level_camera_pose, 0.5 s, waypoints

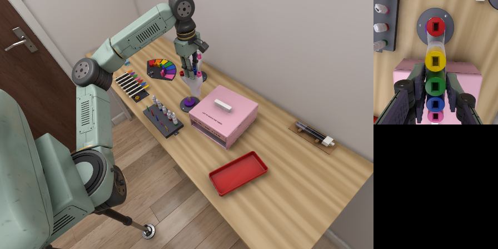R -51 490 637, 1 100 -1, 66 0 76, 24. Base. Camera 1495, -12 79 60, 99 15 0
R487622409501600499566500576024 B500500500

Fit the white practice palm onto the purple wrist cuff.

R478631418500600500579500562000
